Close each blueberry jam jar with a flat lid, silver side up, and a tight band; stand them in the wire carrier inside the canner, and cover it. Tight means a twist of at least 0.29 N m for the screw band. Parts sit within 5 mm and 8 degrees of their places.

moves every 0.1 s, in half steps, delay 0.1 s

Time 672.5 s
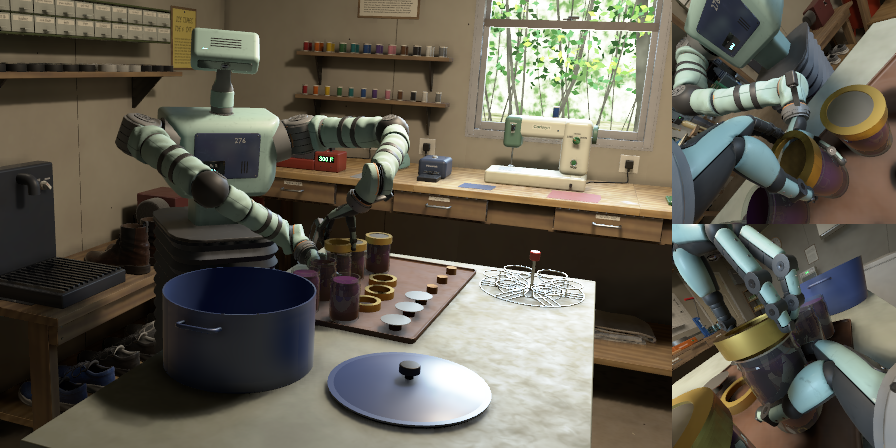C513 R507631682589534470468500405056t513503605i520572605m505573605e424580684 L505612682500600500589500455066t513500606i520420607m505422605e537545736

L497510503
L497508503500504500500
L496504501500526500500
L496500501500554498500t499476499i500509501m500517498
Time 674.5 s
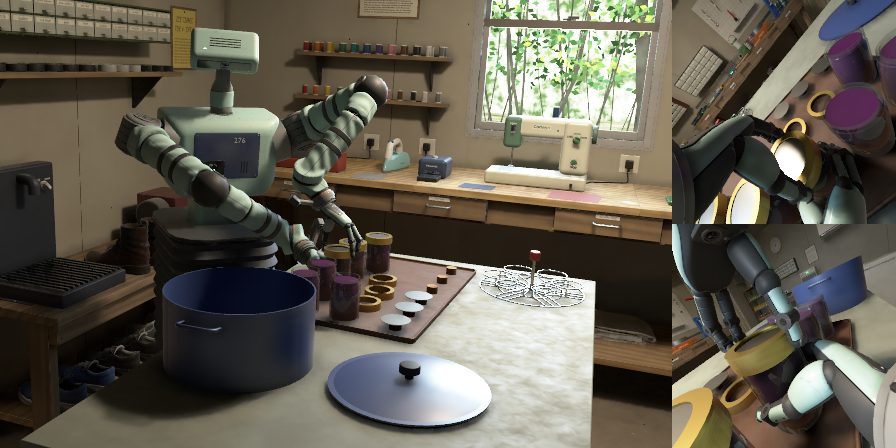C513 R507631682589534470468500405056t513504605i520572605m505573605e424580684 L505615683501600500413501549066t512500605i520421607m505423605e521519729

L500498500500604502500e575520580
L500498502500602502500t501482501i499506501m500512499e586548592
L502498500500588502500t500494501i500502500m500504500e571552583
L502498500498566502500t500501500i501500500m501500500e543538558
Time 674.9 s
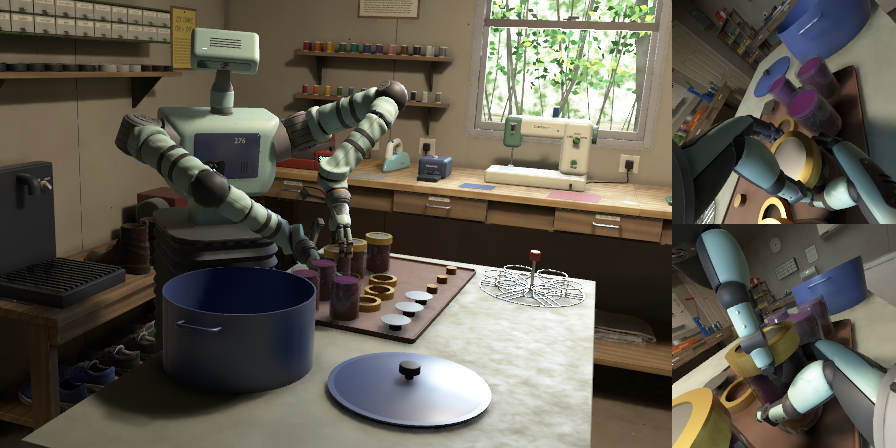C513 R507631682589534471468501405056t513503605i520572605m505573605e424580684 L505615683500600500474500596067t512500605i520420607m505422605e536523746

L500498500498536502500t499501500i500499500m500499500
Lt499501500i500499500m500498500
Lt499502500i500498500m500498500
Lt500505499i500496499m500493500
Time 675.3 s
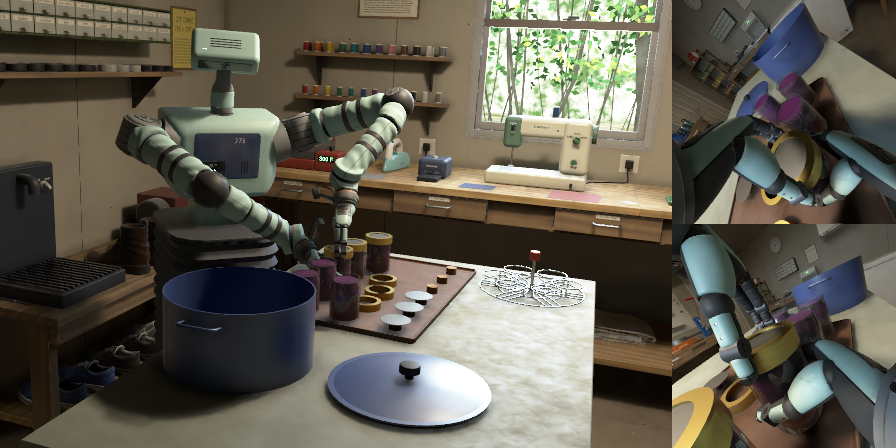C513 R507631682589534470468501405056t513503605i520571605m505573605e424580684 L505615683500600500497500600071t512503605i520419606m505420605e541527753

Lt501507498i500494498m500491500
L498494500500494500500i500495498
L498482500500472500500t501503499i500496499
L498472500500446500500m501499500
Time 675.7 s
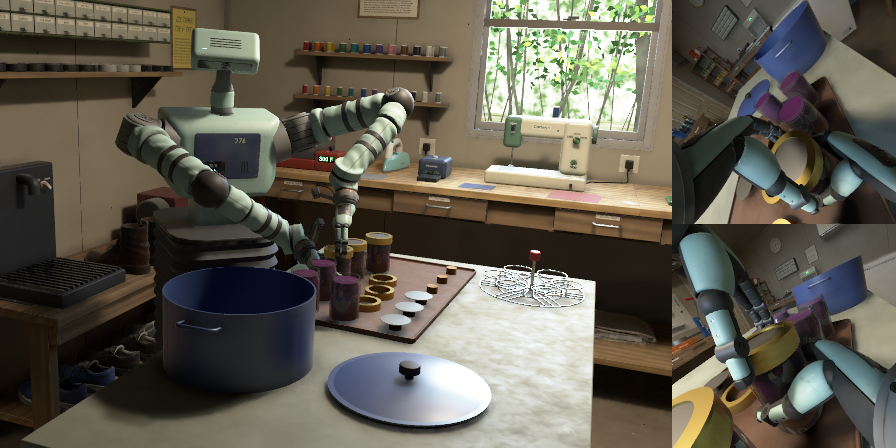C513 R507631682589534470468500405056t513503605i520572605m505573605e424580684 L506615683499600500492500600081t512510603i520413605m505411605e541527753

L496480501502420500500
L496492501502400500500e457490424
L496496499500394498500e444492412
L496496499500392498500
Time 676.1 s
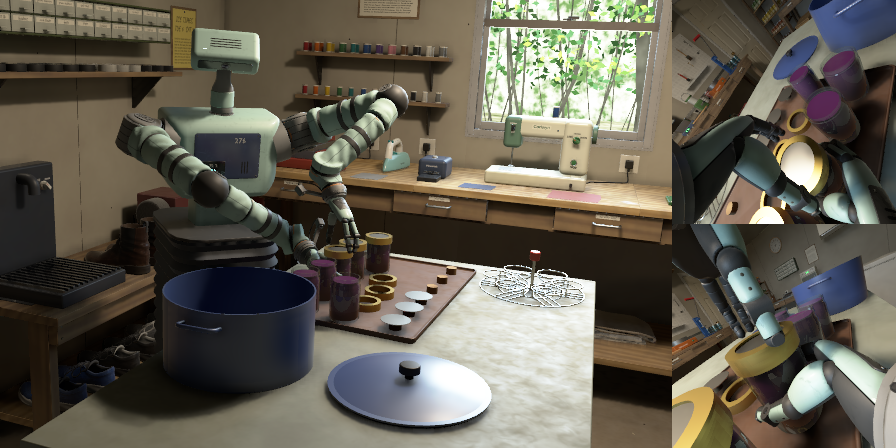C513 R507631682589534470468500405056t513503605i520571605m505573605e424580684 L506612682499600500433499574081t513510603i520411604m506411605e536525744

L497498503502392498500
L497498503502392498500
L496498501502394498500
L496498501502394500500
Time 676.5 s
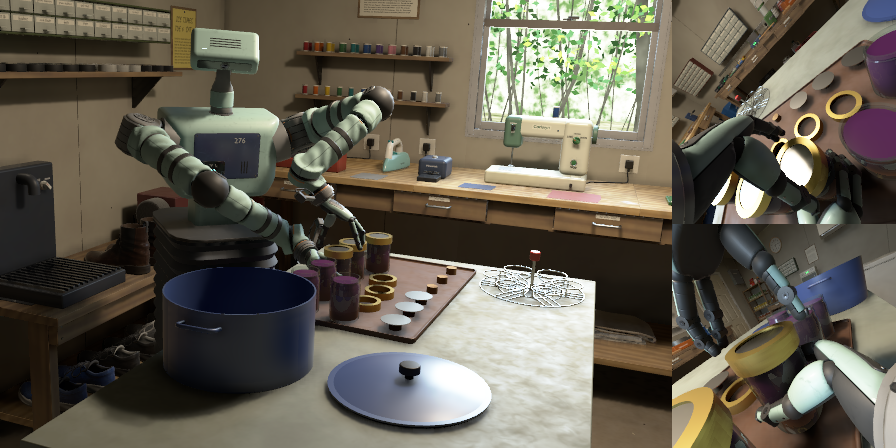C513 R507631682589534470468500405056t513503605i520571605m505573605e424580684 L506612682500600499400500501081t513510603i520411604m506411605e526526729

L496498501500394500500
L496498501500394500500
L497498503502394500500
L497498503502394500500
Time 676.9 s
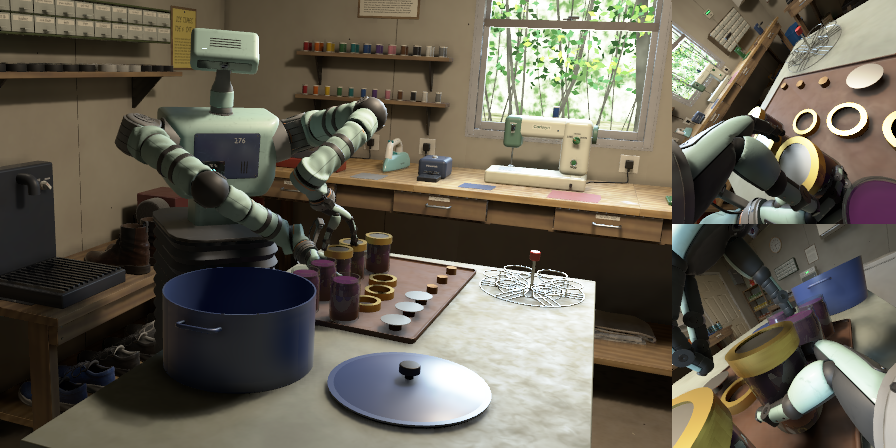C513 R507631682589534470468500405056t513503605i520571605m505573605e424580684 L505612682500600500432500427081t513510603i520411604m506411605e521533722

L498498500500396500500
L498496500500396500500
L498498502500396500500
L498498502500396500500e547560537
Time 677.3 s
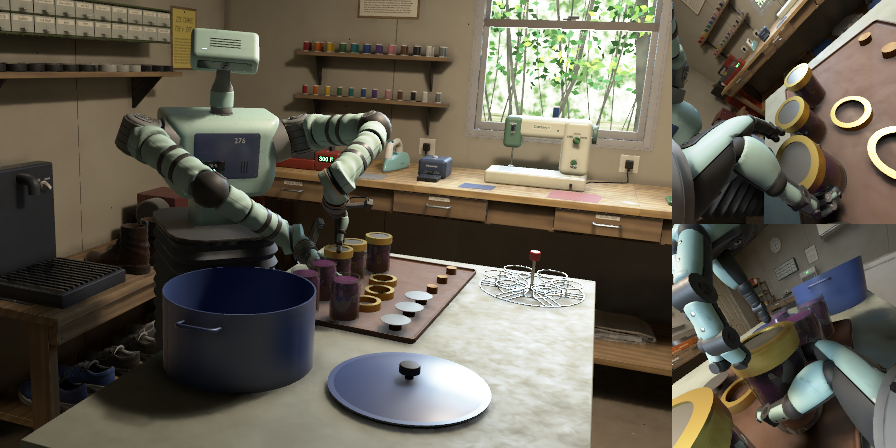C513 R507631682589534470468501405056t513503605i520571605m505573605e424580684 L505612682500600500508500400081t513510603i520411604m506411605e524542722

L498498502500394500500
L498498502500398500500
L498498502498412500500
L498498500498432500500
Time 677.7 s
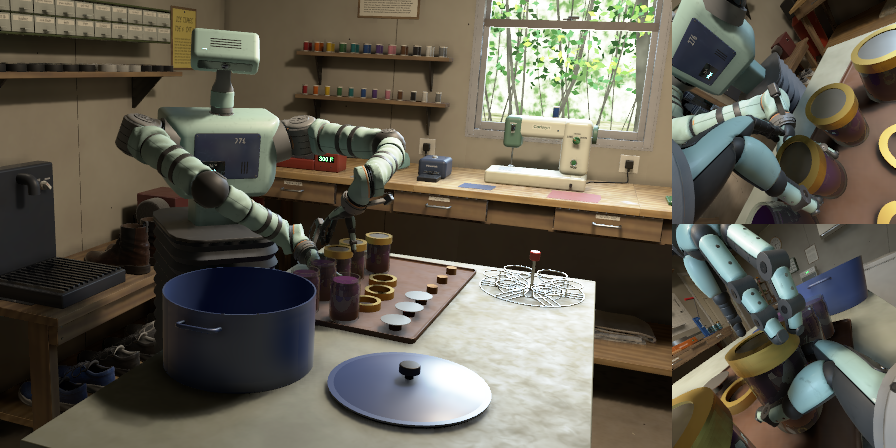C513 R507631682589534470468500405056t513503605i520571605m505573605e424580684 L505612682500600501576501436081t513510603i520411604m506411605e535554732

L498496500498462500500
hold
hold
L496498501
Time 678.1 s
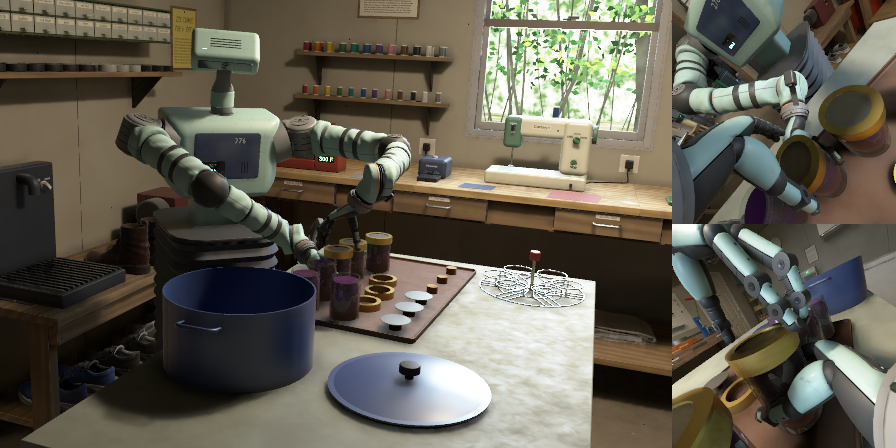C513 R507631682589534470468501405056t513503605i520571605m505573605e424580684 L505612682500600500590500456081t513510603i520411604m506411605e540558739

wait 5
L496498501
hold
hold
hold
L497506503t500491501i500505501m500505500
L495516503
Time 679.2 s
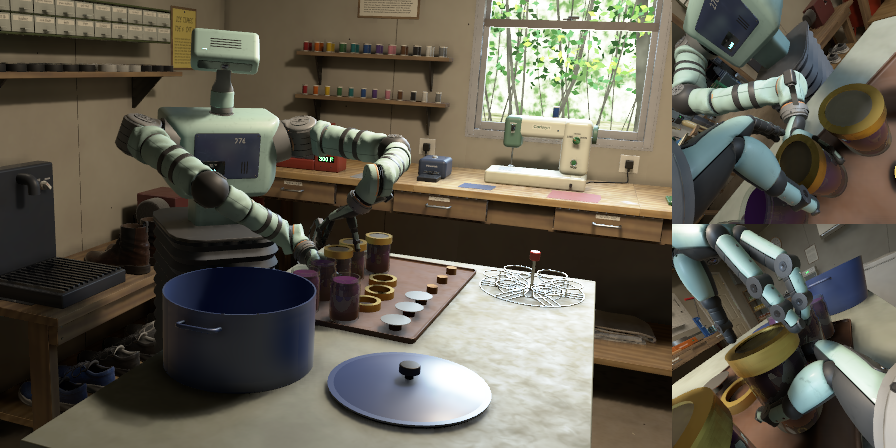C513 R507631682589534470468500405056t513503605i520571605m505573605e424580684 L505612682500600500590500456081t513510603i520411604m506411605e540559739

L495516503t500492501i500506501m500505500
L497510503t500494500i500505500m500505500
Lt500499500m500505500
Li500503499m500505500
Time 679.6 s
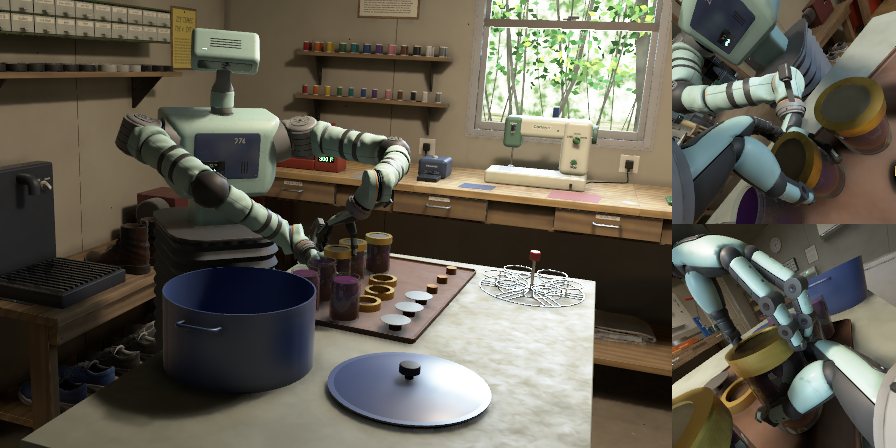C513 R507631682589534470468500405056t513503605i520571605m505573605e424580684 L505616683500600500590500455072t513502604i520418606m506417605e540561739

Li500499500m500505500
Lt500497500i500501500m499500500
L498498500t500486501i500505501m500504500
L498498500500504500500t501475500i499511501m500509500
L496498501500528500500t501468498i499515501m500515499
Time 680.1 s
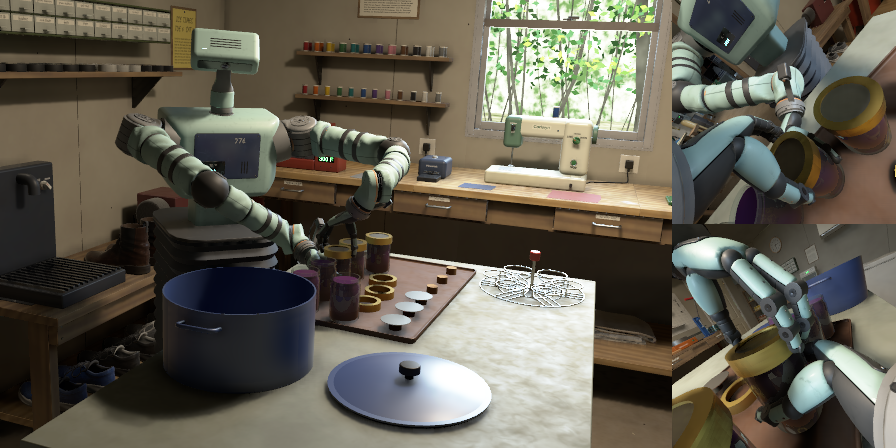C513 R507631682589534470468500405056t513503605i520571605m505573605e424580684 L505616683500600500590500455069t513501604i520420605m505420605e540561739

L497498503500556500500
L496498501500580498500i499515500
L496498501500598498500
L496498501500606498500m500515498
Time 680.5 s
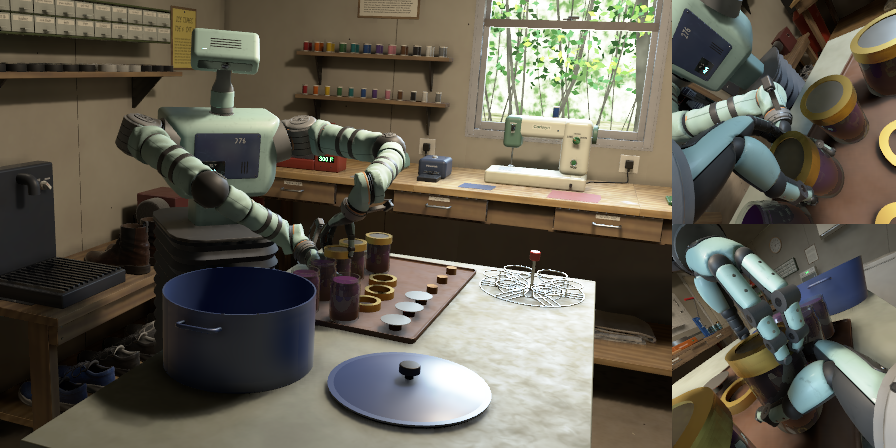C513 R507631682589534470468500405056t513503605i520571605m505573605e424580684 L505616683500600500566500425066t513500604i520421606m505421605e535556731

L496498501502608498500
L496498501502610498500
L496498501500610498500
L496498501500608500500
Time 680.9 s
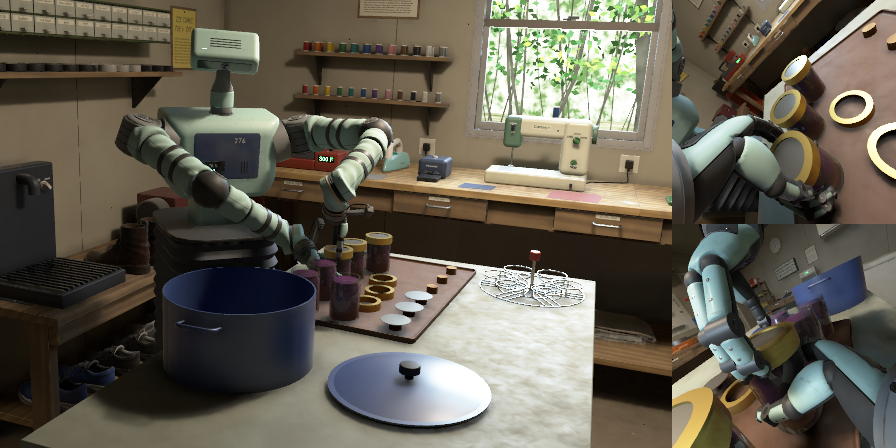C513 R507631682589534470468500405056t513503605i520571605m505573605e424580684 L505616683500600500490500400066t514500605i520421605m505421605e524545721

L498498500500608500500
L498498500500608498500
L497498503500608498500
L497498503500606500500
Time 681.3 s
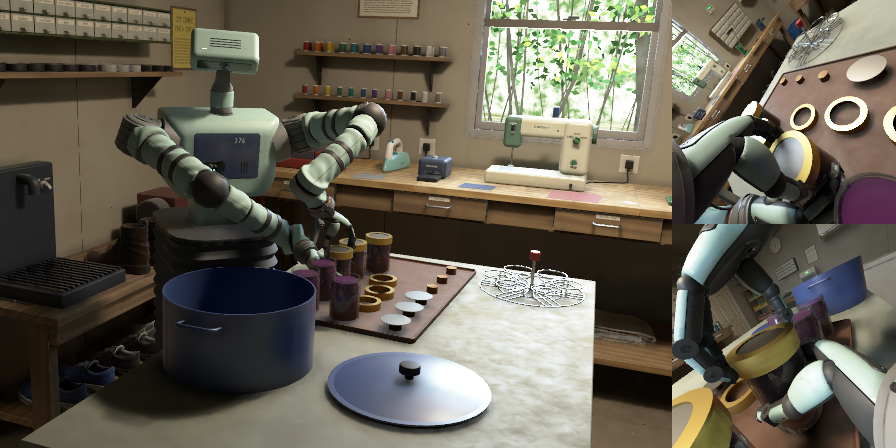C513 R507631682589534470468500405056t513503605i520571605m505573605e424580684 L505616682500600500420500440066t513499605i520421605m505421605e521535721

L498498500500606500500
L498498500500606500500
L498498500500606500500e541486548
L498498502500604500500
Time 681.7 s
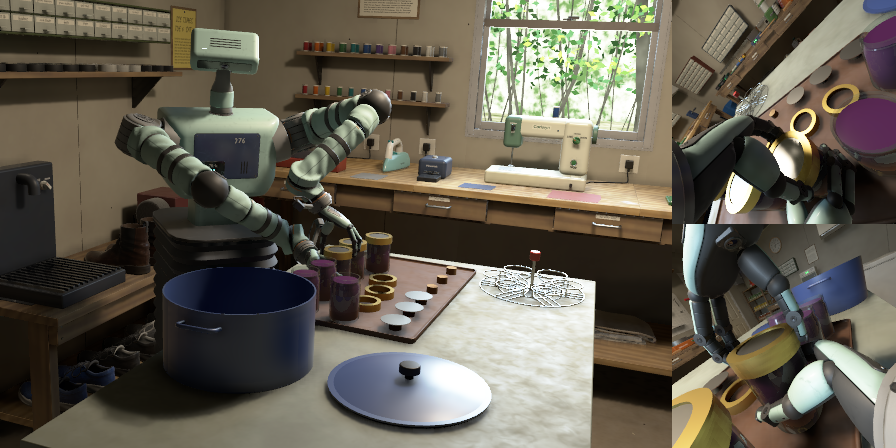C513 R507631682589534470468501405056t513503605i520572605m505573605e424580684 L505616682500600500402500520066t513500605i520421605m505421605e525528727

L498498502500604500500
L498498500500606500500
L498498500498602502500
L498498502498586502500
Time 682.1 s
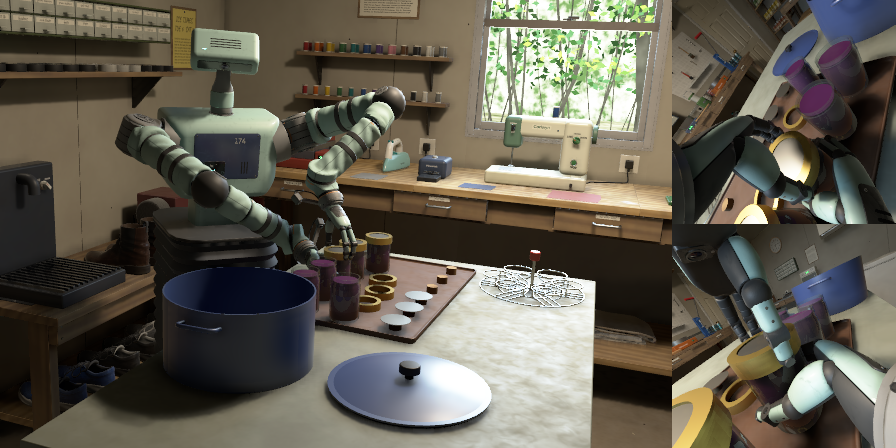C513 R507631682589534470468500405056t513503605i520572605m505573605e424580684 L505617683501600500448500585066t513499604i520421605m505421605e536527742

L498498502500566502500e526514545
L498496500500538500500t495470497i500516501m502514499
L498496500498514500500t491471497
Lt488471497m503514499
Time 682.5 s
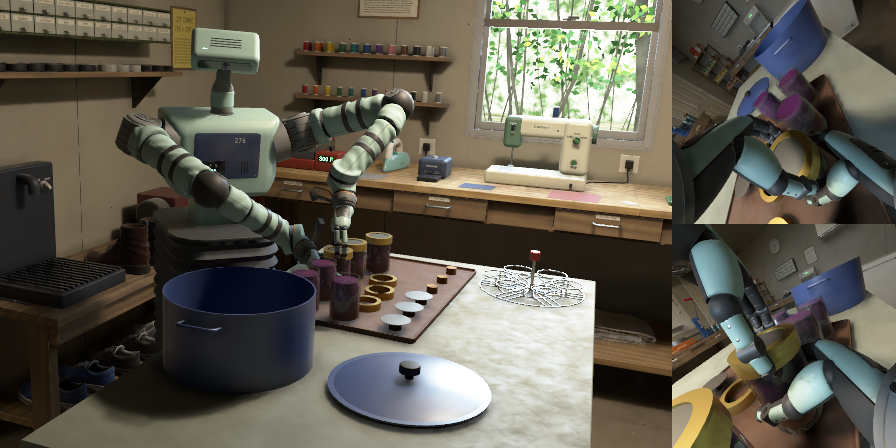C513 R507631681589534469467500405056t513503605i520572605m505573605e424580684 L505617683500600500495500600065t520498605i519421605m503422605e541528752

hold
L496498501500504500500t487471496
L496498501500512500500t486471496i501516500e506504507
R498498502500496500500 L496498501500520500500e508512510
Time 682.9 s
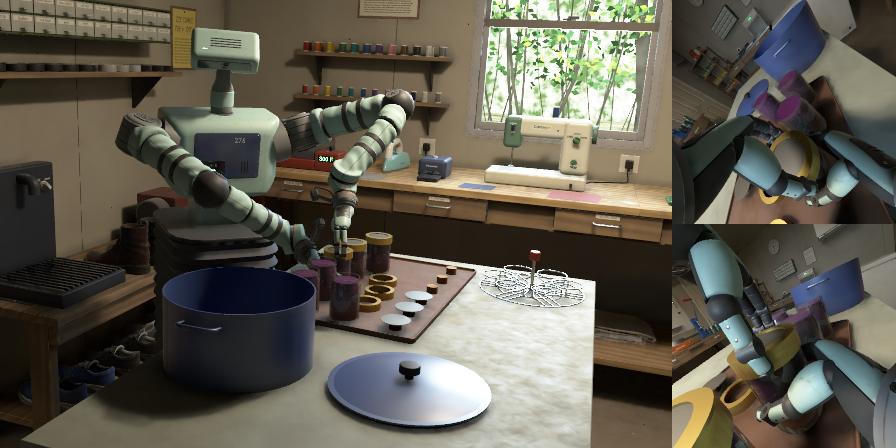C513 R507631681589534469467500406056t514503605i520572605m505573605e424581685 L505617683500600500495500600065t519498605i519421605m503422605e541529752

Lt485471496m504515499
L498498502500508500500
Lt484470496
hold
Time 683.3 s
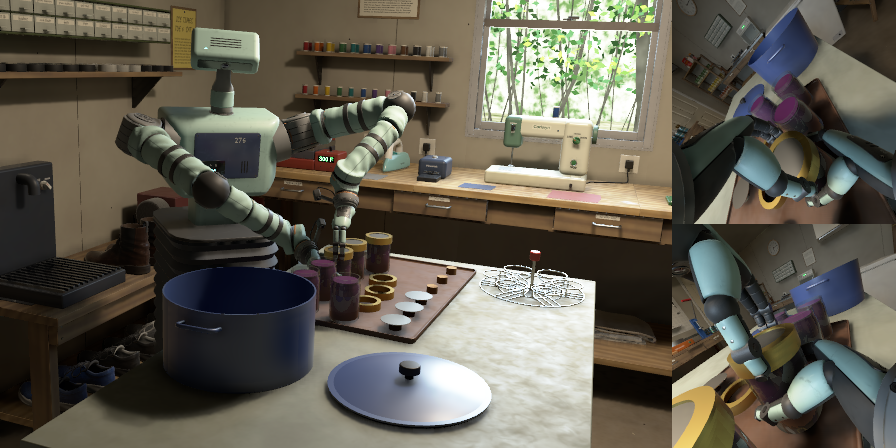C513 R507631681588534468466500406056t515504605i520572605m505573605e424581685 L505617683500600500502500600065t518499605i519421605m504422605e543530754

Rt498517500i499491500m500488498 Lt490477498i501511501m501511499
Rt499506500i500497500m500496500 Lt496492500i500504500m501504500
Rt500499500i500501500m500501500 Lt501500500i500499500m500499500
Rt500499500i500501500m500501500 Lt500501500i500499500
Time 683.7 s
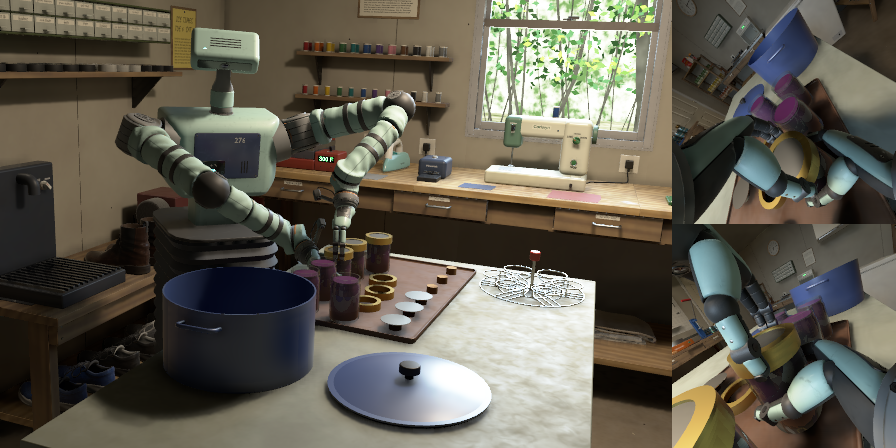C513 R507631682588534468466500406057t515503605i520572605m505573605e424581685 L505617683500600500502500600066t518499605i519421605m504421605e543530754

Rt500499500i500501500m500501500 Lt499502500i500498500m500498500
Rt500499500i500502500m500502500 L496496501t499502500i500498500m500498500
Rt499495500i500507500m500507500 Lt498506500i500495500m500494500
Rt499489498i500512500m500514500 Lt496508499i500494500m501492500
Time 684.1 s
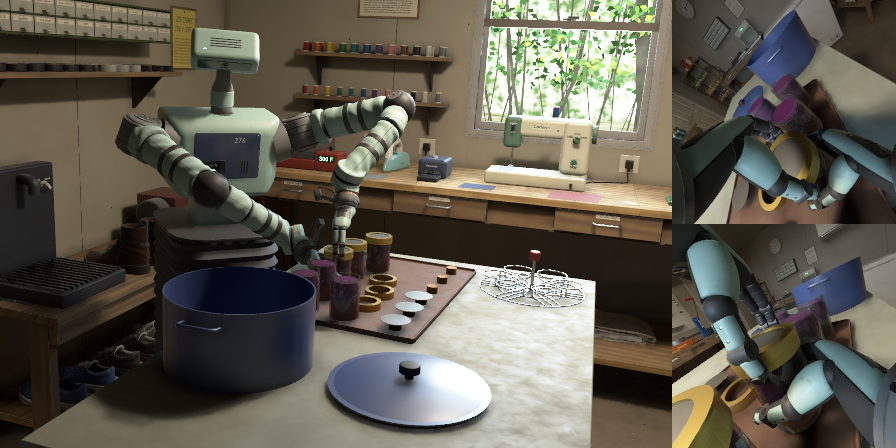C513 R507631682589534470468500405062t515500605i520575605m505576605e424580684 L505617683500600500504500600071t519502604i519418605m504419605e543530754

Rt498488497i500511499m500511500 Lt496506499i501495500m501494500
Rt499493499i500505500 Lt496503500m501497500
Rt499498500i500502500
Rt500501501 Lm501500500
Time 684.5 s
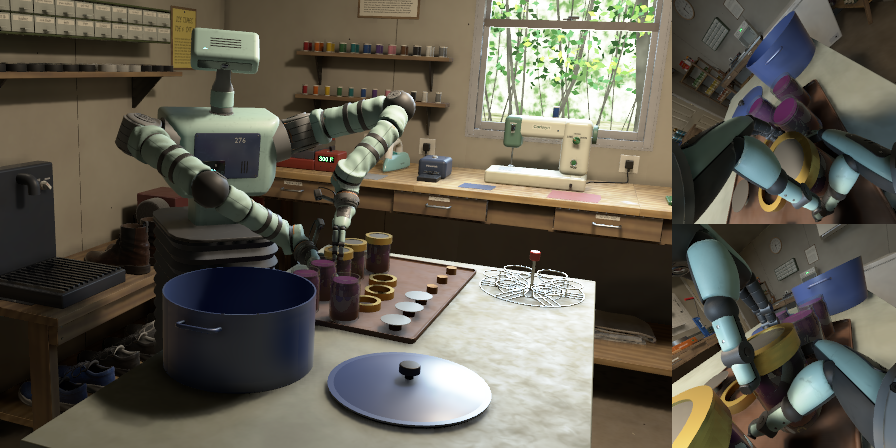C513 R507631682589534470468500405081t513489603i520587605m505588605e424580684 L505617683500600500504500600081t515510604i520413605m505412605e542530754

Rt500502501
hold
R494496501m500501500 L498494500
R475496508i500502499e483516487 L498474500
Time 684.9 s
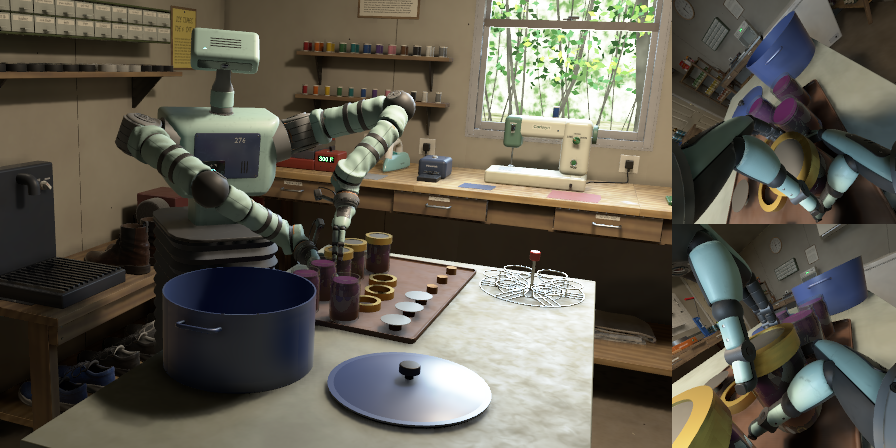C513 R507631682589534470468500405081t513490604i520587605m505588605e424580684 L505617683500600500504500600081t513510603i520414605m505412606e542530754

R452496517e462532476 L504452499500494500500t499497501i500502500m500502500
R431494523i500502500 L528448486500474500500t499496502i500501500m500501500
R424486525 L557458471500450500500t500487503i500504501m500505500
R447450518 L576492463500434500500t500499500i500498499m500500499
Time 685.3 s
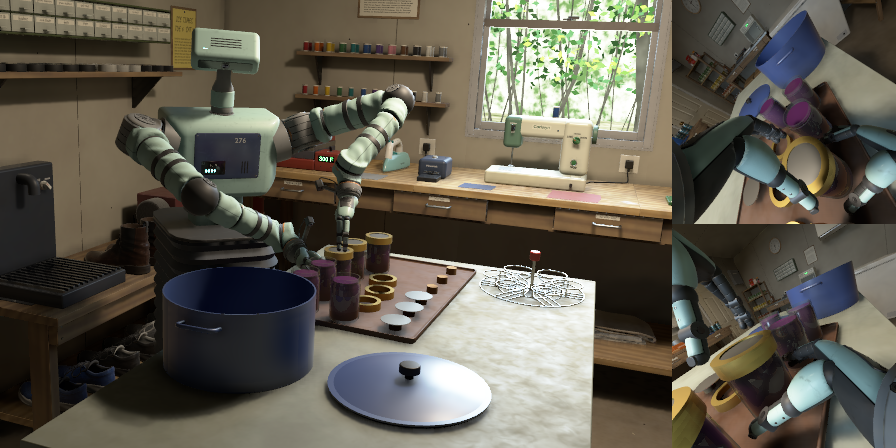C513 R498631685589535470468500405081t513491604i520587605m505589605e417585679 L508609681500600500495500600080t513507604i520417606m506413605e542525757

R473412508 L589524458500426498500t500492501i500501500m500506500
R487388499500504498500 L595538457500424498500t500505499i500495498m500501500
R491386486498508498500 L593540455500422498500m500501500
R478432454498522498500 L591540456500422498500i501493498m500498500
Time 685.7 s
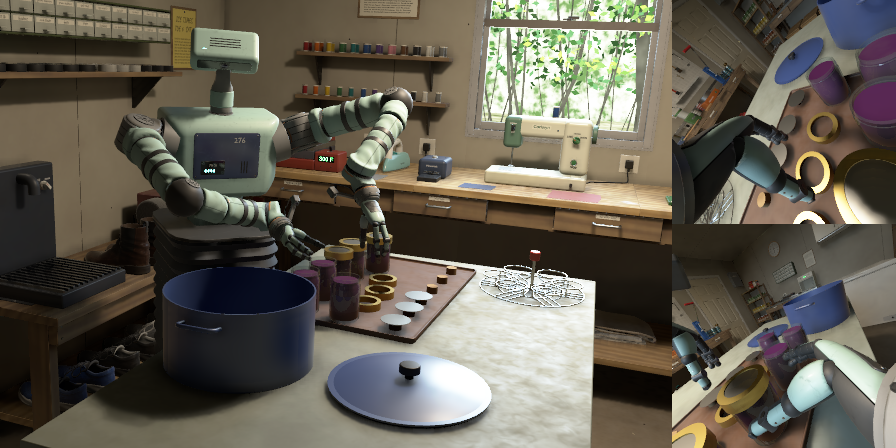C513 R490614687589535470468501405081t513491604i520589604m505589605e410584673 L527612672499600500445499583069t513501606i519421607m506417605e540528750

R463490426500534498500 L589542458499424496500
R464548430500532498500 L580544462499430496500
R475588450498524500500 L566544467499440496500
R486592474498512500500 L545540480499462496500
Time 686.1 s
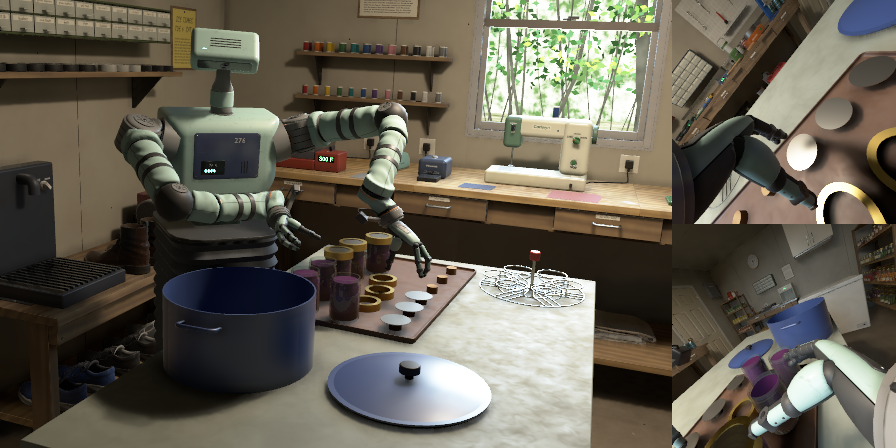C513 R484611673581535453450501414081t513491604i520589604m505589605e404588671 L547622663499600501408499540077t513506605i520418606m506415605e535538735

R492580493 L521532493498482498500
R497554503 L506516499498492498500
R497530505
R497512503
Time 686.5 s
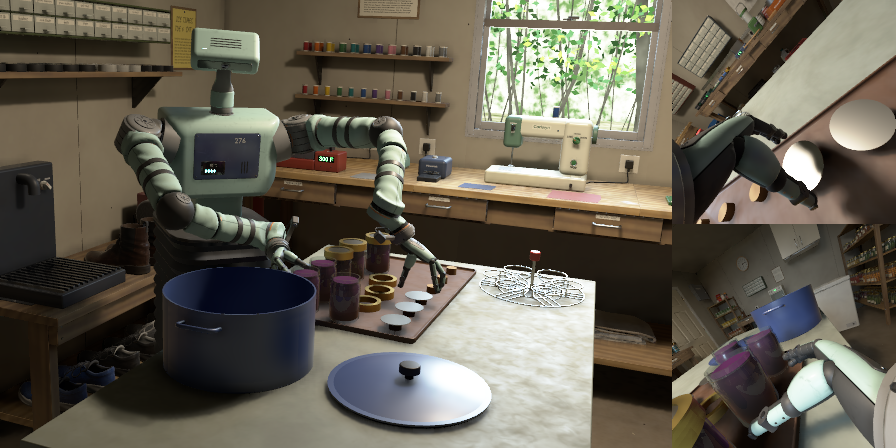C513 R483629669578534448445499416081t513491604i520589604m505589605e405593674 L554629660499600500402499521077t513506605i520417606m506415605e532546729

R496502499
hold
hold
R498496502
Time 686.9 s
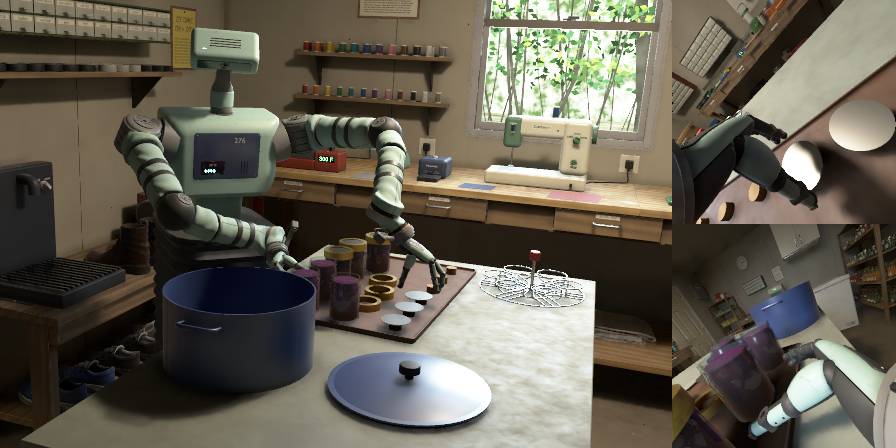C513 R482631669578534448445500416081t513491604i520589604m505589605e405593675 L554629659500600500402500521077t513506605i520417606m506415605e532546729

hold
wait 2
L498508502
L498520502
L498520502
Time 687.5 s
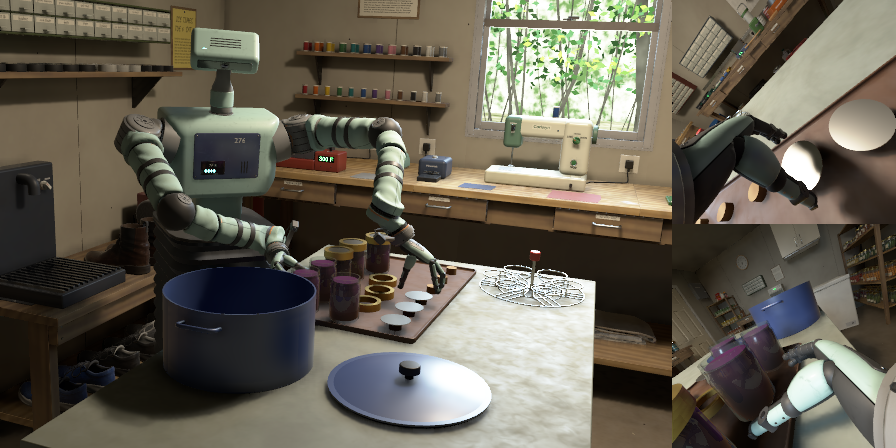C513 R483631669578534448445500416081t513491604i520589604m505589605e405593675 L554630660500600500402500521077t513506605i520417606m506415605e532547729

L496516501t500498500i500499499m500503500
L496506501t500496500i500504499m500505500
Lt500496500i500507499m500505500
Lt500497500m500505500
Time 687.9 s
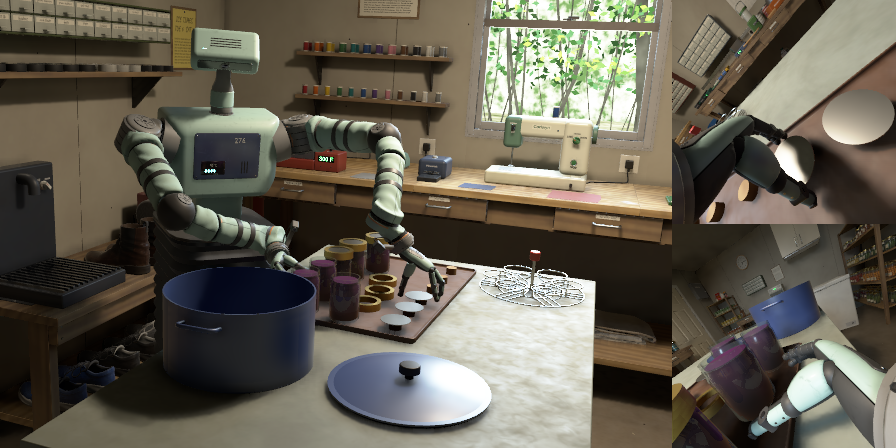C513 R483631669578535448445500416081t513491604i520589604m505589605e405593675 L554634659500600500402500521073t513504605i520418607m506418605e532550728

Lt500497500i500501499m500505500
Lt500497500i500501500
Lt500497500
Lt500499500i500502500
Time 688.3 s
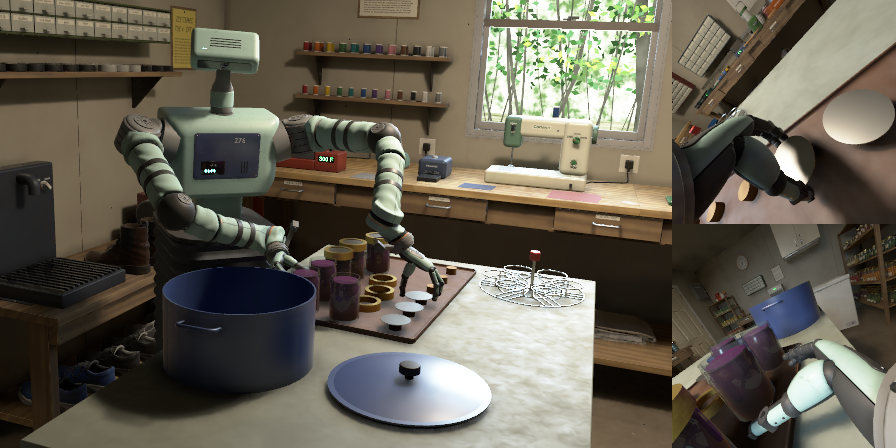C513 R483631669578534448445500416081t513491604i520589604m505589605e405593675 L554634660500600500402500521064t513500605i520423605m505424605e532550728

R500496500 L497492503t500498500i500503500m500502500
R516496488 L497474503t500497500
R532496477 L492450502m500502500
R543496470 L469430501t500496500i500503500m500502500
